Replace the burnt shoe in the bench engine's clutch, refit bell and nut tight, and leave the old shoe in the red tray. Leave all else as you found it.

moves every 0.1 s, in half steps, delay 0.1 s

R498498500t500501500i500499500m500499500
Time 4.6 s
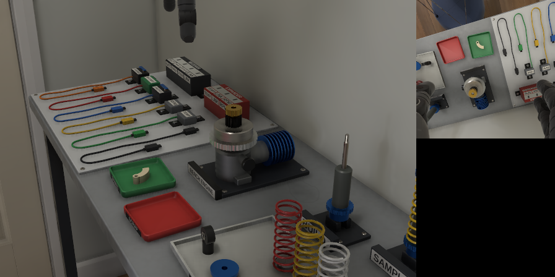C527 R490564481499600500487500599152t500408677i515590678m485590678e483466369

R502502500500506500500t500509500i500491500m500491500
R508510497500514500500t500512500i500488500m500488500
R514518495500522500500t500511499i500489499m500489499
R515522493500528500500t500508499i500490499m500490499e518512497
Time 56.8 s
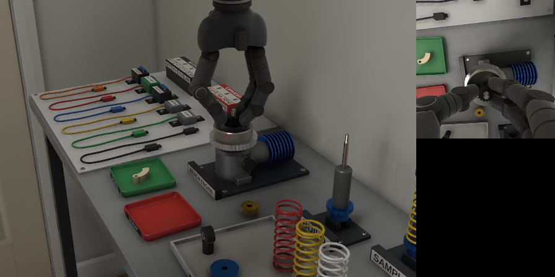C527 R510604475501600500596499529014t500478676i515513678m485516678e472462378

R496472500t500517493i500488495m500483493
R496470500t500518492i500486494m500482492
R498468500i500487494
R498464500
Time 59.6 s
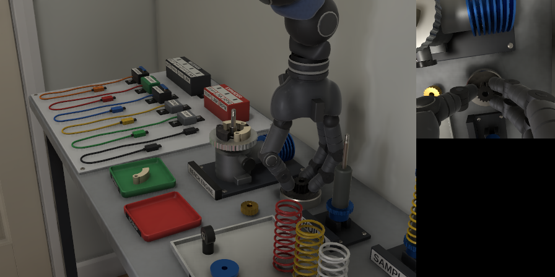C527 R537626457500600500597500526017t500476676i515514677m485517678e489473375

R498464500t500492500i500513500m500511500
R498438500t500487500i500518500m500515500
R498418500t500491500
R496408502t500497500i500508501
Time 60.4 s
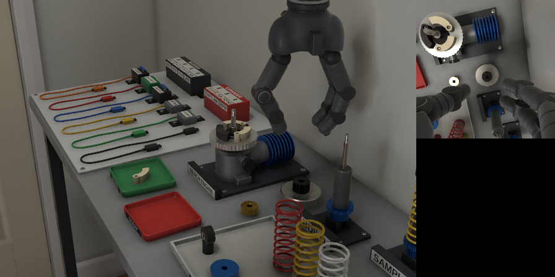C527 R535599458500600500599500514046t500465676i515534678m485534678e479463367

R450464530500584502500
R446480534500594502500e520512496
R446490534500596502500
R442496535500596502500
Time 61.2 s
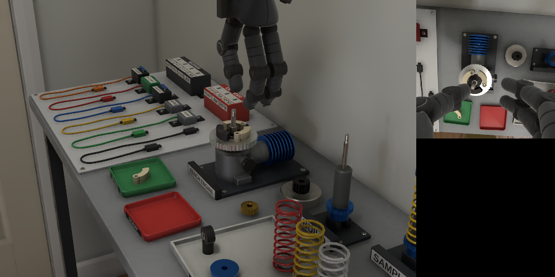C527 R514592471500600500538500408046t500465676i515533678m485534678e487467365

R467500519500556500500
R479504512500536500500
R488508507500518500500
R496506504
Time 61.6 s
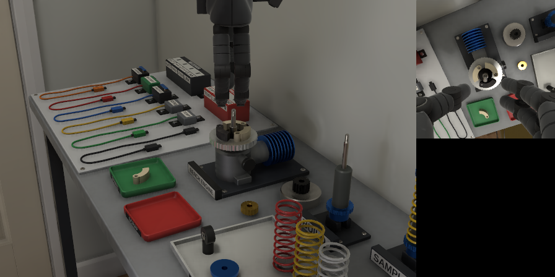C527 R508593474500600500503500400046t500465676i515533678m485534678e491472367

hold
R498498500
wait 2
R498494500500504500500
R498490502500512500500
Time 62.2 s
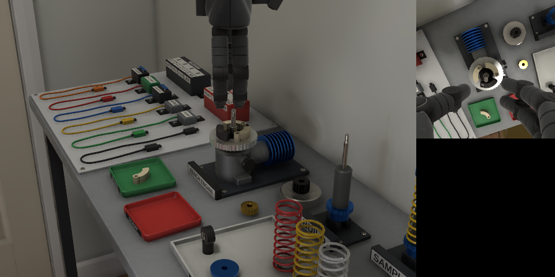C527 R508593474500600500502500400046t500465676i515533678m485534678e492472367

R500490502500530500500e504506502
R500494502500548500500e514514501
R500498502500568500500
R502498504500586502500
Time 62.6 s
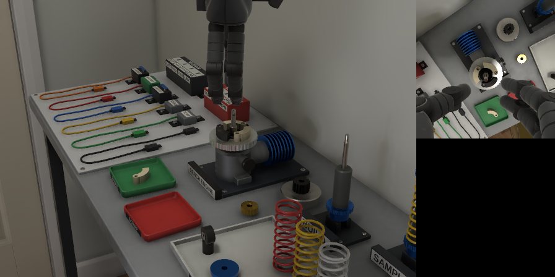C527 R509592475500600500481500402046t500465676i515533678m485534678e493473367

R504498504500594502500e532532504
R502498506500598500500
R500498504500598500500
R500500504500598500500
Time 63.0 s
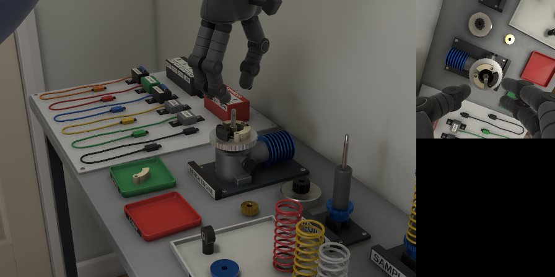C527 R510592475500600500424500435046t500465676i515533678m485534678e500480366

R504500504498596500500
R502498504498592500500e519524509
R500500506500578500500e498500506
R500502504500560500500e492492505
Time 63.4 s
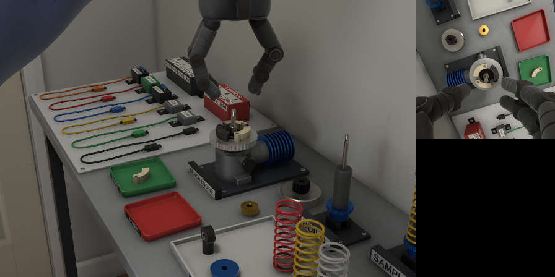C527 R511592476500600500400500501046t500465676i515533678m485534678e506487367

R500504502500536500500
R498506502500518500500
R498504500
hold
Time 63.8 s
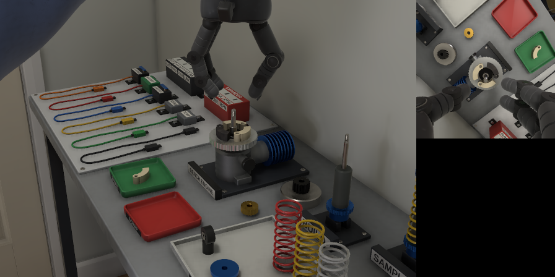C527 R511593477500600500405500531046t500465676i515533678m485534678e505486367

hold
hold
R492506495t500504500i500495500m500496500
R487512487t500510500m500489500
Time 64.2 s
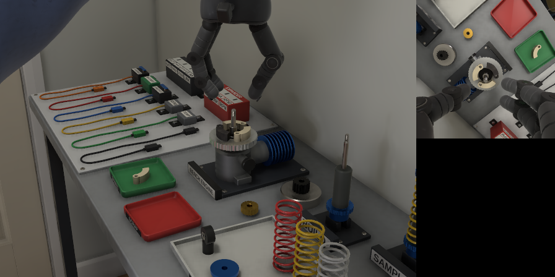C527 R511593476500600500405500531046t500465676i515533678m485534678e505486367

R482516479t500505500i500494500m500494500
R482518477500502500500t500505500i500494500m500495500
R480518477t500500501i500499500m500499500
R480518479t500506499i500496499m500495499
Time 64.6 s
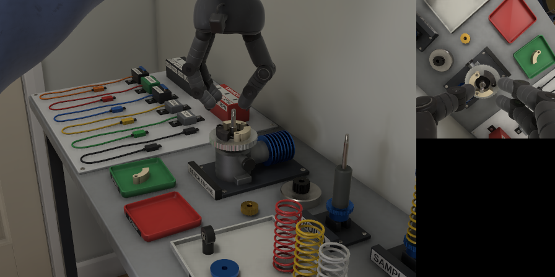C527 R508597472500600500405500532032t500472676i515527678m485526678e508488364

R480518479t500502500i500497500m500498500
R482520479t500508497i500493498m500494498
R485520485t500499500i500499500m500500501
R489522491m500501501
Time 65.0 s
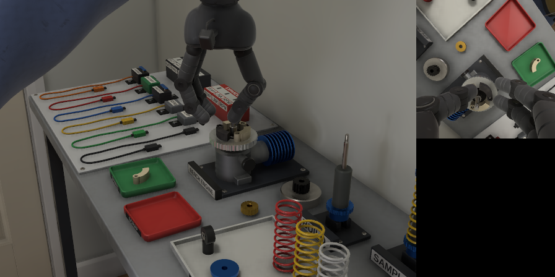C527 R505601468500600500405500532025t500476676i515524678m485523678e510490360

R494524496m500502501
R496522500
R496516504
R496512506
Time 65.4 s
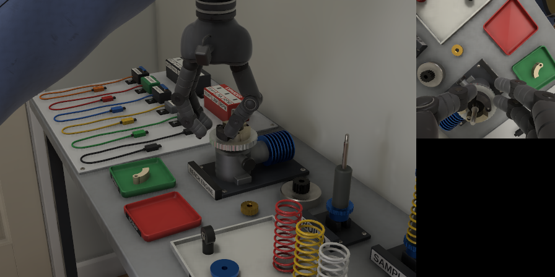C527 R503606466500600500405500532025t500475676i515523678m485523678e513493360

R499508508e499502510
R499504510
R494498506
R488498501
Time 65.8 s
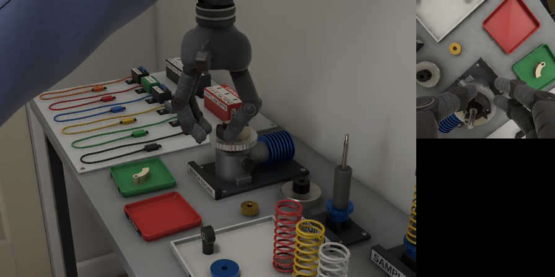C527 R503609468500600500405500532026t500475676i515523678m485523678e513493362

R482498499t500501500
R478498502500502500500
R476498504500508500500t500502500
R475500508500512500500
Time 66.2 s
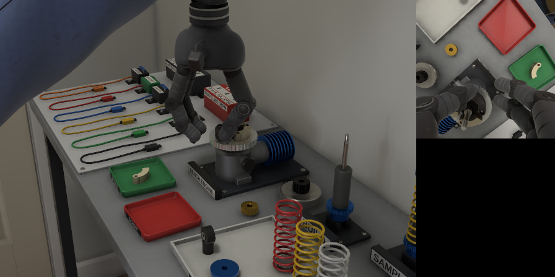C527 R501608467500600500405500532027t500474677i515523678m485523678e512493362

R473500512500516500500
R479498514500516500500t500499500
R495498508500516500500t500499500
R510498501500518500500
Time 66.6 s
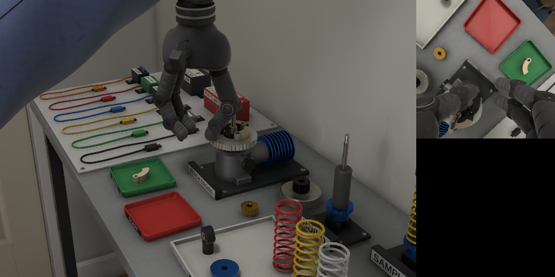C527 R495608469500600500410500543025t500476676i515523678m485523678e513494364

R518500505500518500500
R519500513500516500500
R516500521500516500500
R512500523500516500500
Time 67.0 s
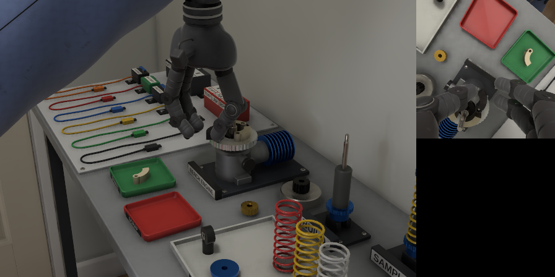C527 R499609471500600500416500554026t500475677i515523678m485523678e514496365

R505500516
R500498506500504498500
hold
hold
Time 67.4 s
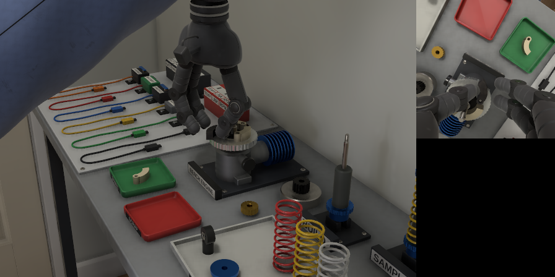C527 R501609474500600500420500560026t500475677i515523678m485523678e514497368

Rt500504500i500497500m500495500
Rt500505500i500496500
Rt500505500i500496500m500495500
Rt500505500i500496500m500494500
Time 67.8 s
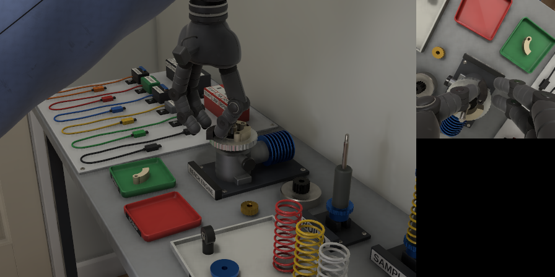C527 R501609474500600500420500560020t500478677i515521678m485520678e514497368

Rt500505500i500496500m500495500
Rt500505500i500496500m500494500
Rt500505500i500496500m500494500
Rt500505500i500496500m500494500
